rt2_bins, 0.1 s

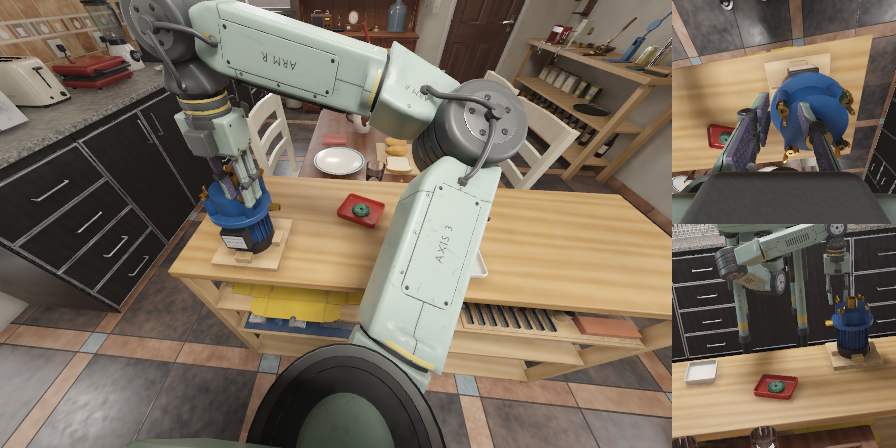R 560 221 216, 0 0 -100, 16 99 0, 36. Base. Head 5 47. Camera 236 7 490, 68 6 -73, 9 -100 0

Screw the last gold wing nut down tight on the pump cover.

0 134 120 129 128 128 128 178 128 128 128 128 128
